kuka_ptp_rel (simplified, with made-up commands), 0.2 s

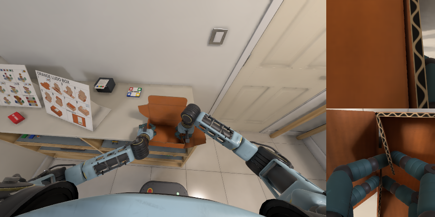R joints 35 27 -58 101 44 -97 -33, 411 -95 839, 0 1 -100, 0 100 1, 0, tips 17 5 123, 19 18 129, -19 6 125, -19 -7 126. L joints 9 36 -59 116 -24 -69 -17, 446 119 840, 79 2 -61, -1 100 2, 13, tips 18 13 129, 19 -16 128, -19 -10 129, -19 12 129. Torso joints 753. Base. Head 4 52. Camera 126 5 1446, 62 4 -78, 7 -100 0

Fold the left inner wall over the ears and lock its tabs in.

R: PTP_REL {A1 0.14, A2 -0.22, A3 -0.03, A4 -0.46, A5 0.04, A6 0.05, A7 -0.17}
L: PTP_REL {A1 -1.05, A2 -0.17, A3 -0.69, A4 -1.90, A5 -5.23, A6 2.16, A7 3.54}
L: GRIP(11.9)
